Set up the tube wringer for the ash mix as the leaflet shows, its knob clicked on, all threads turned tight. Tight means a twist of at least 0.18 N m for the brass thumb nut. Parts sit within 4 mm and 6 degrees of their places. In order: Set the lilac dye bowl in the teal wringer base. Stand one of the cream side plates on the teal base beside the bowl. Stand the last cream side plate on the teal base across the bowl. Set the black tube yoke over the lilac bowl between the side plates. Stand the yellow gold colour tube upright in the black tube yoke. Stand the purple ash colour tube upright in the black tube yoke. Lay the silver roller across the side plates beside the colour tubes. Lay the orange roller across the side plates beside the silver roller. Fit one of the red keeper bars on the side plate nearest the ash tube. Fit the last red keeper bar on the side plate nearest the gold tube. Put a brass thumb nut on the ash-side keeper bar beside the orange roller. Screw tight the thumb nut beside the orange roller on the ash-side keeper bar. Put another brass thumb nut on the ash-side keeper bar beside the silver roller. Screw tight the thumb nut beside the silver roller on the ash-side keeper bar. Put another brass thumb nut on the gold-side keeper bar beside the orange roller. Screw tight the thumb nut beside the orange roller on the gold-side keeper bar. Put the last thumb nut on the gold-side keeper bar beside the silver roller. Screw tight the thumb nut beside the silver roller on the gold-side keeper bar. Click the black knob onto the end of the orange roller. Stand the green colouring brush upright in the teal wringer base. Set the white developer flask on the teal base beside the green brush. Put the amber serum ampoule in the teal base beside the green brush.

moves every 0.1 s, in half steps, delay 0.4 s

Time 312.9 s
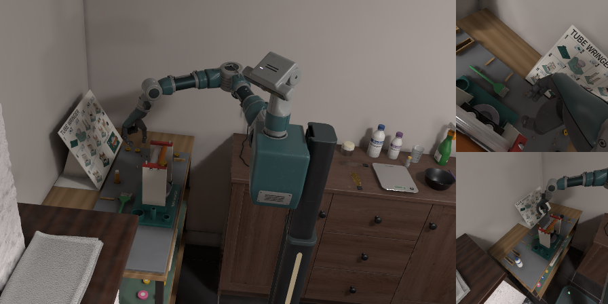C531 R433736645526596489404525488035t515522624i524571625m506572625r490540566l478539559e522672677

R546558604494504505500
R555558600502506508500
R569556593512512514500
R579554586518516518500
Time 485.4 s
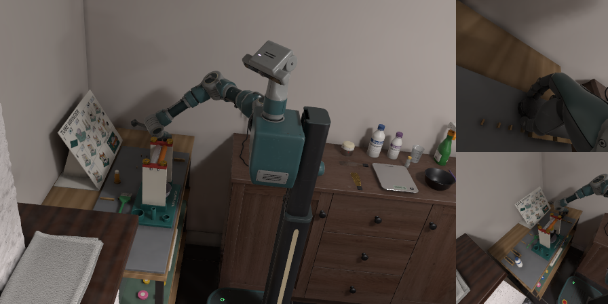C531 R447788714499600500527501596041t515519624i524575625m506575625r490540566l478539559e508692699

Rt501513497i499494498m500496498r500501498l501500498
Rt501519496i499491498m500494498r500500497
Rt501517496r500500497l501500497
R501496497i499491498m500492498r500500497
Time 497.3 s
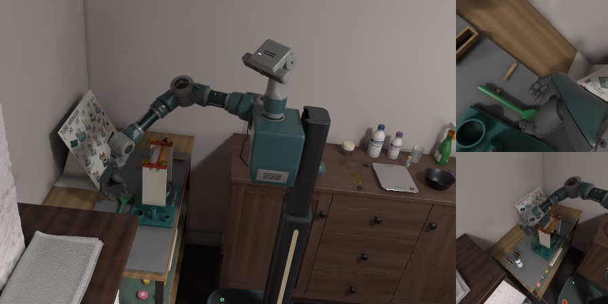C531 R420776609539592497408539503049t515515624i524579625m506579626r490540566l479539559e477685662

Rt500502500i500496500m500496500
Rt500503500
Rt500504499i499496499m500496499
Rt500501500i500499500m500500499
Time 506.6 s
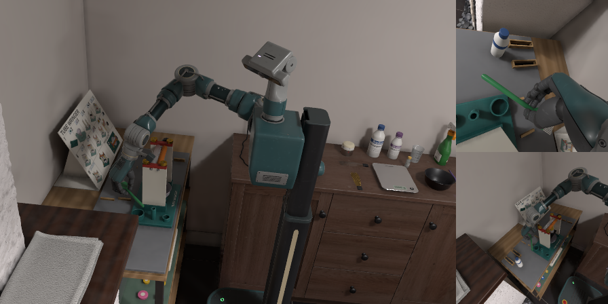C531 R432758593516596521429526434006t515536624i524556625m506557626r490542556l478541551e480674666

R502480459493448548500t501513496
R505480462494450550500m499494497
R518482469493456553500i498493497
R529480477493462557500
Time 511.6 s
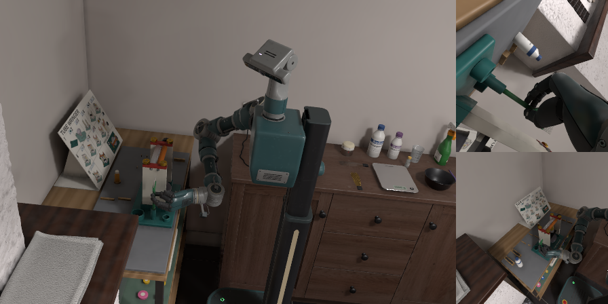C531 R459762591407495535464502407006t515536624i523557625m506557626r490543556l478541551e504735673

Rt503513496m500494497
Rt501506499i500496499m500497499
Rt500500499i500501500m500501500
Rt500499500
Rt500499500i500502500m500502500
Rt500498500i500502500m500503500
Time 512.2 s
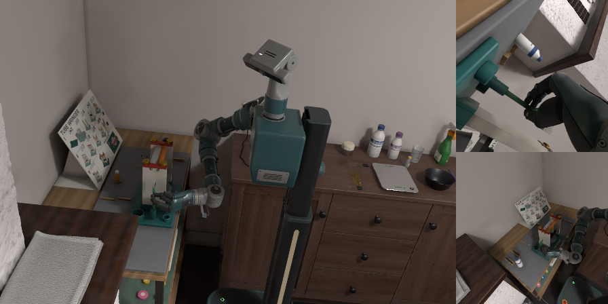C531 R459763591407495535464502407005t514536624i523556625m506556626r490543556l478541551e504735673

Rt501498500i500503500m500503500
Rt501492500i500508500m500509500r500498504l500500502
Rt501489500i500512500m500512500r500499504l500499503
Rr500498507l501498506
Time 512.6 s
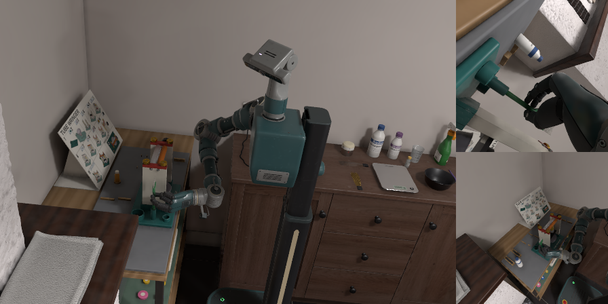C531 R459763591407495535464502407009t514534624i524558626m506558626r490543556l478541551e504735673

Ri500506500
Rr500500503l500500503
Rr500500502l500500502
Rr500500502l500500502
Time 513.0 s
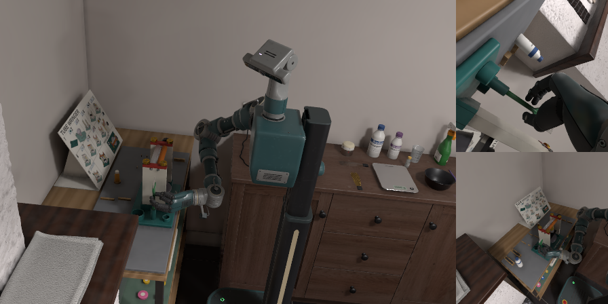C531 R459763591407495535464502407025t515527624i524566626m506567626r490542559l478541553e504735673

hold
R512500494r500500502
R531500486
R542498472499494494500
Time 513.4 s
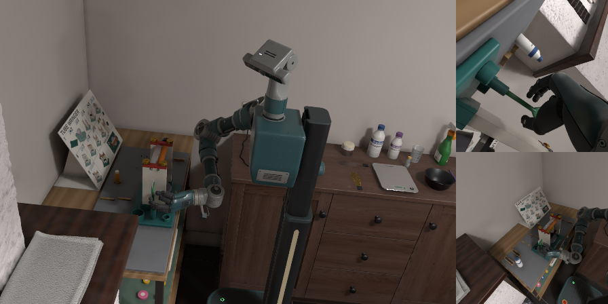C531 R459763591407495535464502407035t515522624i524572626m506572626r490541564l478540558e504735673

R539492458496488479500e491500491
R517486449493480463500e475478499
R485480445491474446500e458450510
R465474444490472436500e447426515
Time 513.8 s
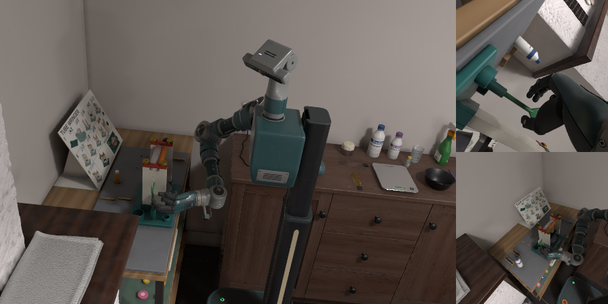C531 R463763590406496535465503406035t515522624i524572626m506572626r490541566l478539559e505737672

R461468446488474432500e442410509
R465466448491478433500e440402501
R468466454493480434500e438386493
R465468457497484437500e441378485
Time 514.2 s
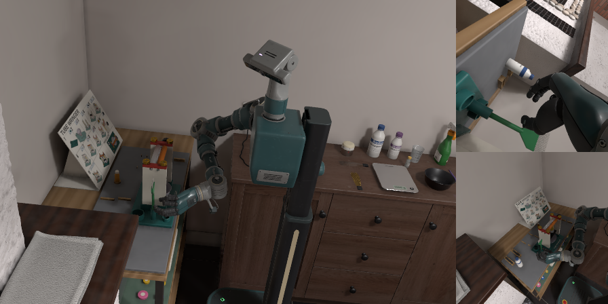C531 R464761579405526520481505402035t515522624i524572626m506572626r490541566l478540559e501733671

R464472464501486444500e452382480
R467476465502488447500e461394471
R466480468502488450500e469410464
R458484465503488453500e475446459
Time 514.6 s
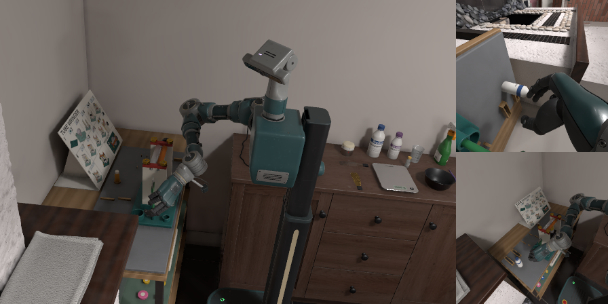C531 R457756568426567503499504400035t515522624i524572626m506572626r490541566l478540559e488713671

R452488464504488455500e478496448
R452492459504488455500e482538442
R452496459504486455500e482554424
R452500459503486458500e482542411
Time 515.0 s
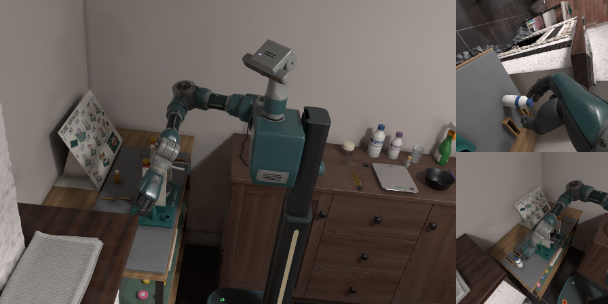C531 R450752561454589498510503401035t515522624i524572626m506572626r490541566l478540559e479691665

R460500464503488465500
R469500475502492477500
R485500488501496488500
hold
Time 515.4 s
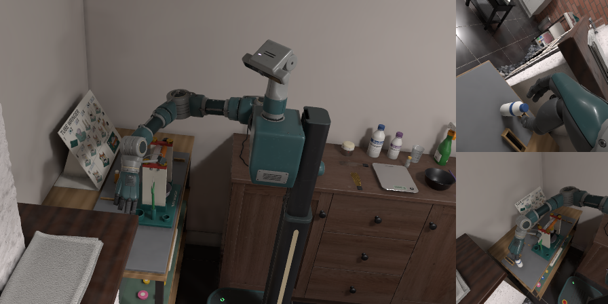C531 R439750553485599498520501402035t515522624i524572626m506572626r490541566l478540559e474695652

hold
hold
hold
hold
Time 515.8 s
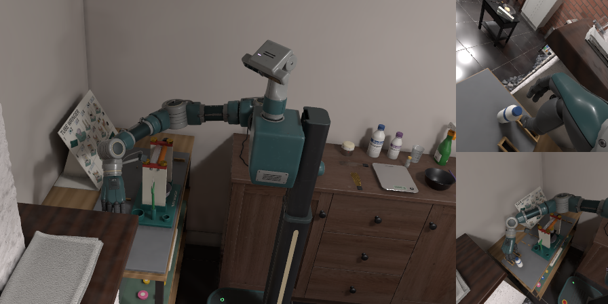C531 R434751548500600499525499403035t515522624i524572626m506572626r490541566l478540559e472698638

R502500499
hold
R502500499
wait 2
R502518499
R502536499
R504548500
R504546498
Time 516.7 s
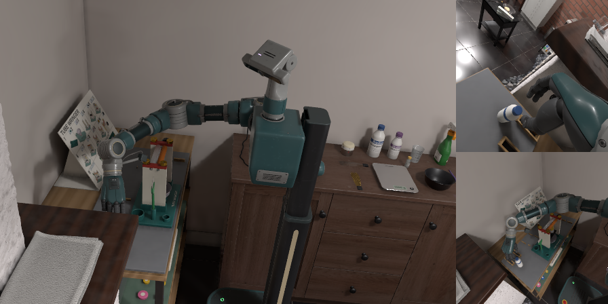C531 R434751549500600499525499403035t515522624i524572626m506572626r490541566l478540559e472698638

R502542499
R502534499
R502520499
hold
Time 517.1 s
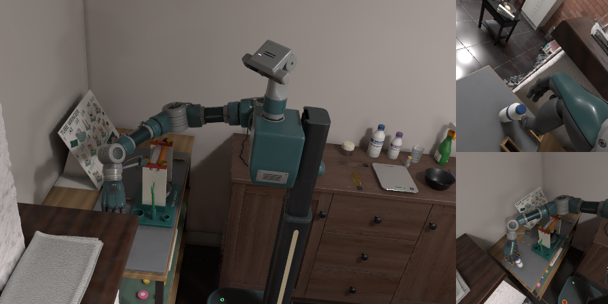C531 R434756549500600499525499403035t515522624i524572626m506572626r490541566l478540559e473702637

hold
hold
hold
Rt500503500i500496500m500496500
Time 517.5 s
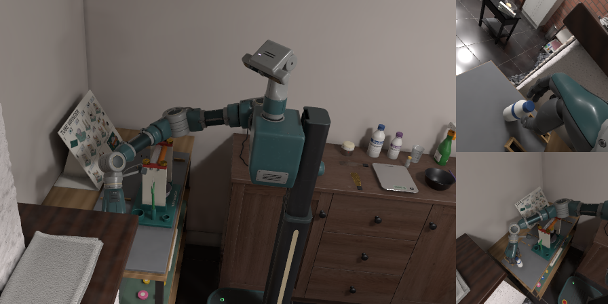C531 R434764549500600499525499403035t515522624i524572626m506572626r490541566l478540559e474706636

Rt500505500i500494500m500494500
Ri500494500m500494500
Rt500504500i500494500m500494500
Rt500504500i500494500m500494500
Rt500504500i500494499m500494499
Rt500504500i500494499m500494499
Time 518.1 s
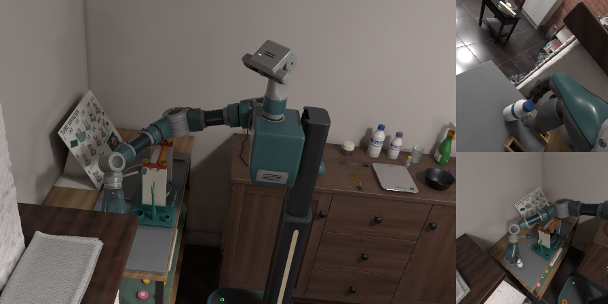C531 R434764549500600499525499403027t515525624i524567626m506567626r490541566l478540559e474706636

Rt500499500i500499500m500494500
Rt500505498i499498499m500498499r500500499
Rt501513496i499495498m500497497r500500497l501500498
R504498498t501515496m500497497
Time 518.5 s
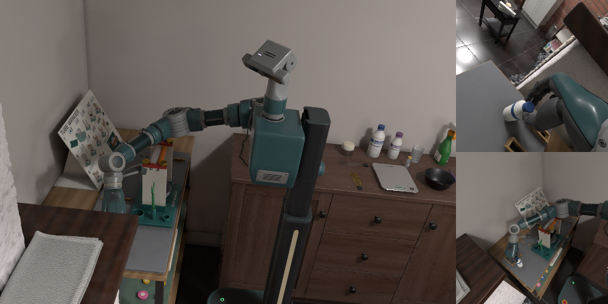C531 R434764549500600499525499403018t515528625i524561626m506561626r490541566l478540559e474706636

R504486498t501513497m500495498r500500497l501500497
R504472498i499494498r500500497e495478503
R503462501r500500497l500500498e493474504
R503462501i498493498m499493497r500500497l500500498
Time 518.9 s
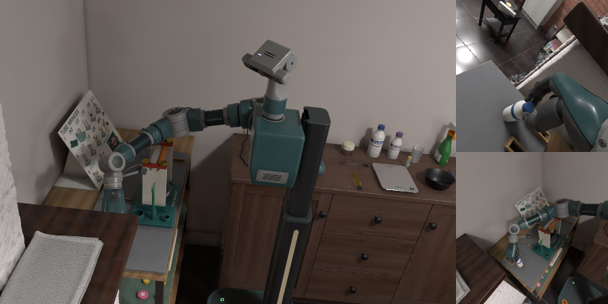C531 R434764549500600499525499403016t515529624i524561625m506560625r490541564l479540558e474706636

R502474499t502514496i498492498r500500497l500501498
Rt502515495i498491497m500492496l500501498
Rt502516495r500501497l500501498
Rl500501498
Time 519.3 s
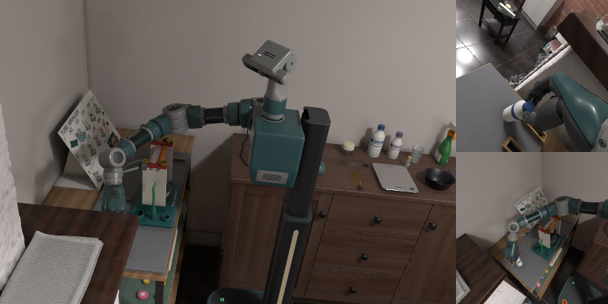C531 R434759549499600499525499403015t515530624i524561625m506560625r490540561l479540555e473703637

hold
R505494506501494502500r500501499l500501499
R506486521500480504500
R508476543502464508500
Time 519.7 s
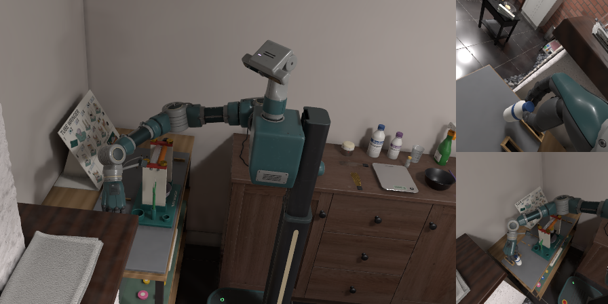C531 R434756549500600499525499403015t515530624i523560625m507559625r490541558l478541552e473701638

R512470563504448507500r499501499
R515466582504438507500
R516472597502432504500e502482530
R517480605502430499500e505486531
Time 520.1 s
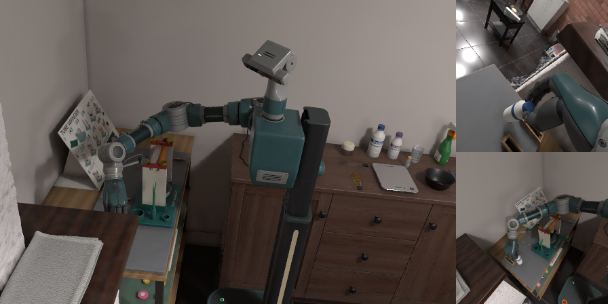C531 R435755552497600499534500406015t515530624i523560625m507559625r490542556l478542551e473701639

R519492605502432495500e504490525
R519500596503438492500e502494517
R518504580504446491500
R516510559507458492500
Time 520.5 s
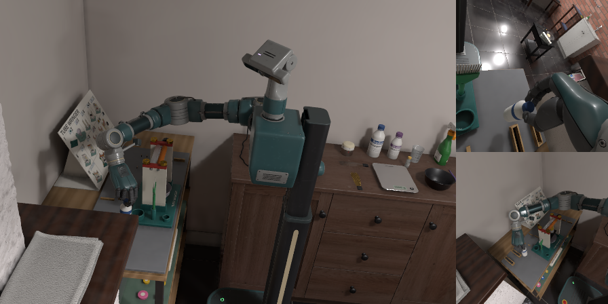C531 R438749570493600498571504430015t515530624i523560625m507559625r490543556l478542551e473698645

R514524536509474495500
R510528515508488498500
hold
R502502499
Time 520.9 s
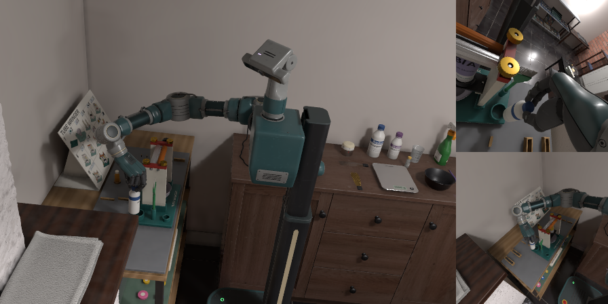C531 R441749589498600497594501466015t515530624i523560625m507559625r490543556l478542551e474697651

hold
hold
R504500498
R504502498
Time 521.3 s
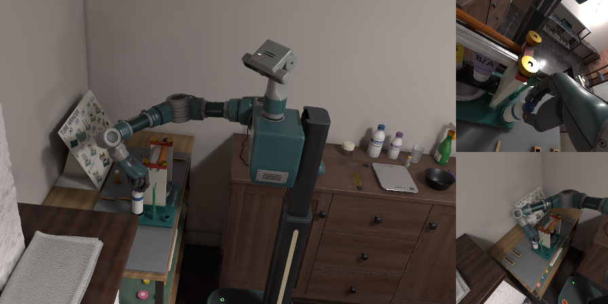C531 R443753592500600501596501474015t515530624i523560625m507559625r490543556l478542551e474698650

R504506500500498500500
R504508498
R504510498
R502510499
R502510499
R501510497
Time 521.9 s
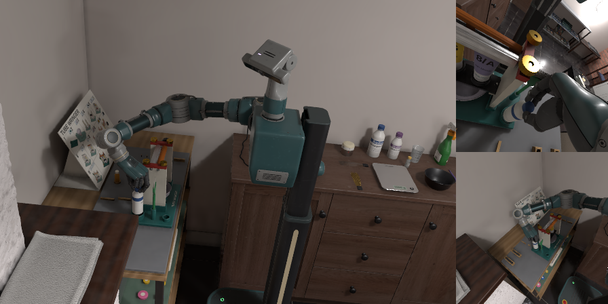C531 R443754592499600501596501474015t515530624i523560625m507559625r490543556l478542551e474698650

R503510496
R504510498
R504510498
R502510499
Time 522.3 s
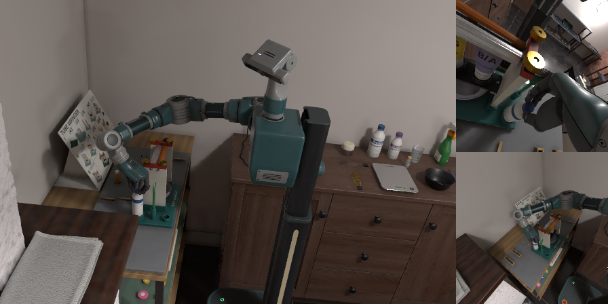C531 R443756592500600501597501474015t515530624i523560625m507559625r490543556l478542551e475700650

R501512497
R501512497
R504508498
hold
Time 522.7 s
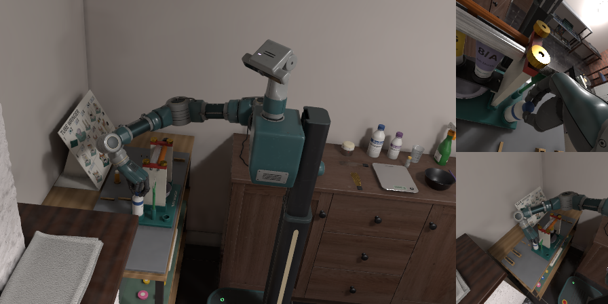C531 R443759592500600501597501474015t515530624i523560625m507559625r490543556l478542551e475701650

hold
hold
R502498499
hold
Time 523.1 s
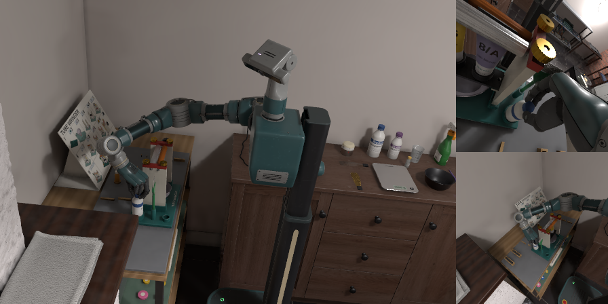C531 R443761592500600501597501474015t515530624i523560625m507559625r490543556l478542551e475702649

hold
hold
R503500496t500511497i499495498m499495498
Rt500503500i500499500m500499500
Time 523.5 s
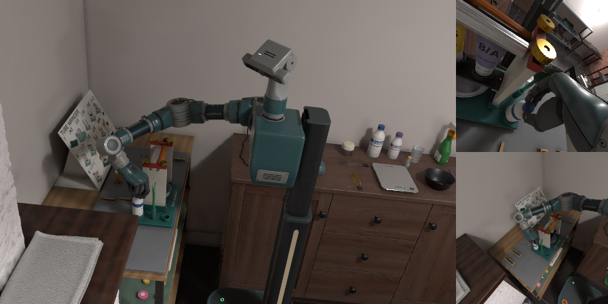C531 R443761592500600501597501474015t515530624i523560625m507559625r490543556l478542551e475702649

Rt500499500i500501500m500501500
R502500499t500499500i500501500m501501500
Rt500498500i500502500m500502500
Rt500498500i500502500m500503500
Rt500493500i500508500m500510500r500499502l500499501
Rt500494500r501497503l501498505
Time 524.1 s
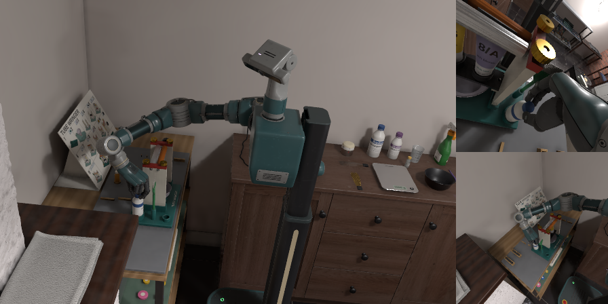C531 R443761592500600501597501474018t515528624i524562625m506560625r490543556l478542551e475702649

Rt500497500i500506500r500498506l500499503
Rr500499504l501499505
R504494498l501499504
R502478499r500500502
R497462504500504500500r500500502l500499502
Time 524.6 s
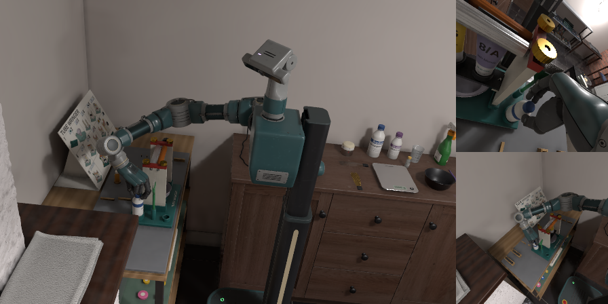C531 R443761592500600501597501474031t515523624i524569625m507569625r490541558l478541553e475702649

R487458513500516500500r500500502
R474468529498532501500r500500502l500500501
R455498549498550501500r500500502
R444526566497562499500e517510543
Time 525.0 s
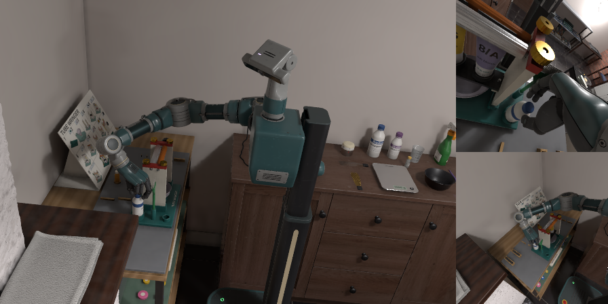C531 R443759592500600501597501474034t515522624i524571625m507571625r490540562l479539558e475702650

R440538577497568499500
R441532583498570501500
R446526588499570503500
R450520592499568503500
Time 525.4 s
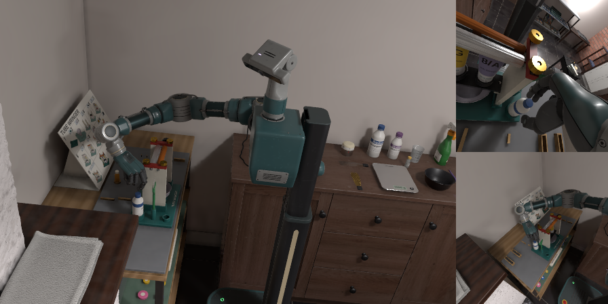C531 R437754598499600500589501454034t515522624i524571625m507571625r490540565l478539559e476700655

R457518593499568503500e532506554
R462516593499568503500e534502554
R466518589501564502500e532504546
R472518582500560500500e528508537
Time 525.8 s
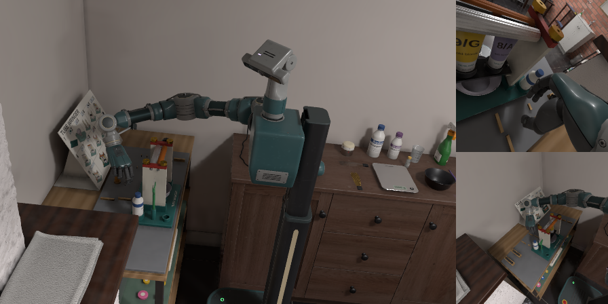C531 R424761616500600498556499417034t515522624i524571625m507571625r490540566l478539559e481703666

R476516568500552500500e523506529
R481514556501542502500
R486512543503532501500
R490508530502522499500
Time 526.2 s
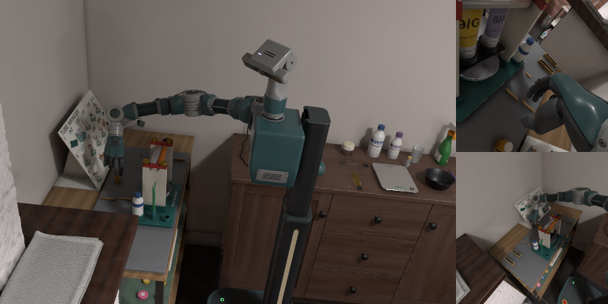C531 R416765636499600498510498401034t515522624i524571625m507571625r490540566l478539559e488704677

R497502513500512500500
R501500502
hold
hold
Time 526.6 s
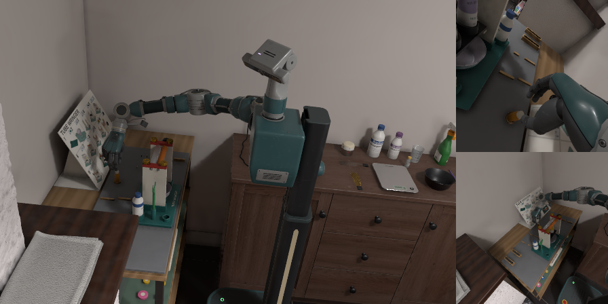C531 R411768649498600499478498402034t515522624i524571625m507571625r490540566l478539559e493705682

hold
hold
R504498496
R504496496
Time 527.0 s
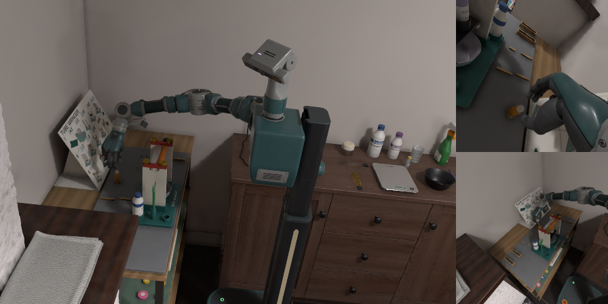C531 R410769651499600498473498404034t515522624i524571625m507571625r490540566l478539559e493705683

hold
R503498496
hold
hold
R504512498
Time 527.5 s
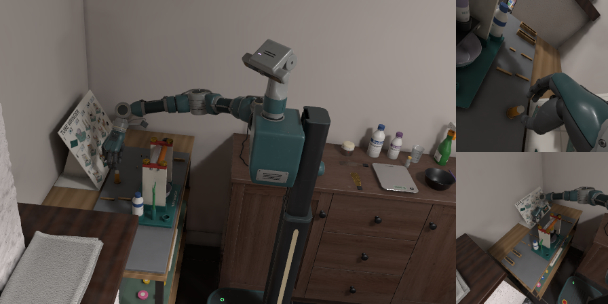C531 R410769651499600498473498404034t515522624i524571625m507571625r490540566l478539559e494705683

R505530497
R505542497
R504546498
R504542498
R502536499
R501522497
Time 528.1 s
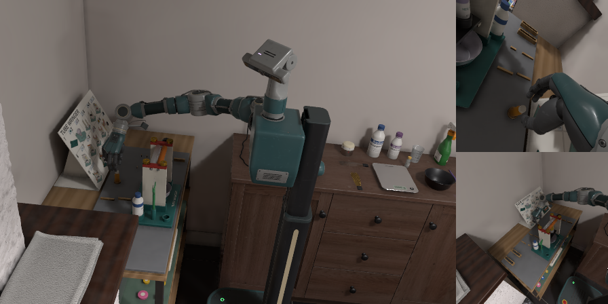C531 R411772651499600498473498404034t515522624i524571625m507571625r490540566l478539559e494707683

hold
hold
R504498498
hold
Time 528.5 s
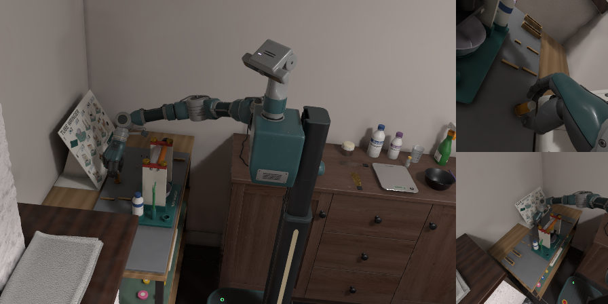C531 R411781651499600498473498404034t515522624i524571625m507571625r490540566l478539559e493711679

Rt500504500i500496500m499496500
Rt500505500i500495500m499495500
Rt500505500i500495500m500495500
Rt500504500i500495500m500495500
Rt500504500i500495500m500495500
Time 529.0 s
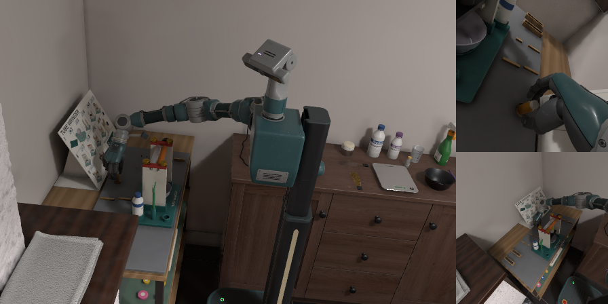C531 R410782651499600498473498404033t515522624i524571625m507571625r490540566l478539559e493712679

Rt500504500i500495500m500495500
Rt500504500i500494500m500495500
Rt500499500i500494500m500495500
Rt500505499i499498499m500498499
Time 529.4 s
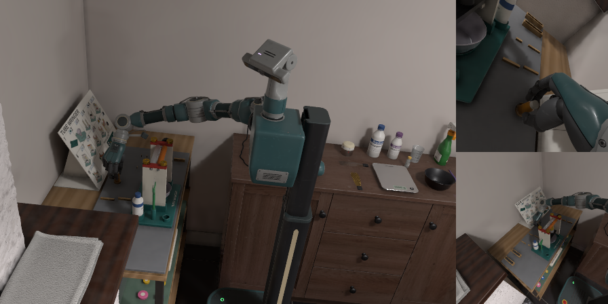C531 R410782651499600498473498404021t515528624i524564626m506564625r490540566l478539559e493712679

Rt501512497i499496498m500497498r500501498l501500498
Rt502520494i499495497m500495497r500500497
Ri499492497m500493496r500500497l501501497
R504494498i498490497m499491496r500500497
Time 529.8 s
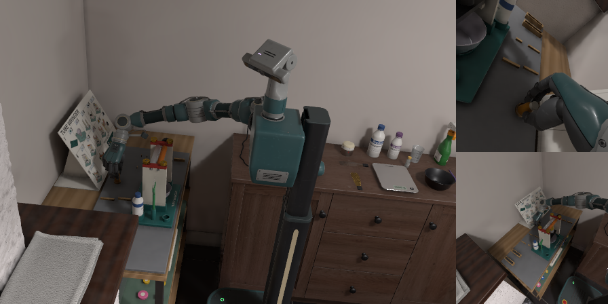C531 R410782651498600498473498404016t515529625i524559626m506559626r490540566l478539559e493712679

R504482498r500500497l501500498
R502468499r500500497l500500498
R502460499r500500497l500500498e501478511
R504464498
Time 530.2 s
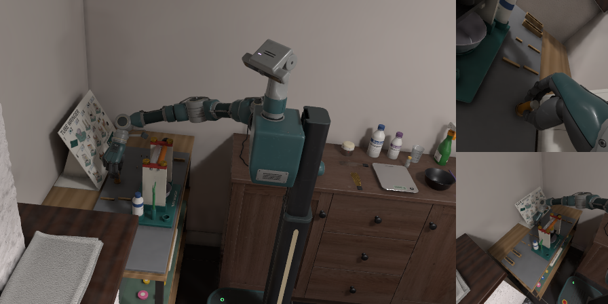C531 R410782651499600498473498404013t516532624i524561625m507560625r490540563l479540557e493712679

R504478498r500501498l500501498
hold
hold
R512480483502488499500r500501498l500501498
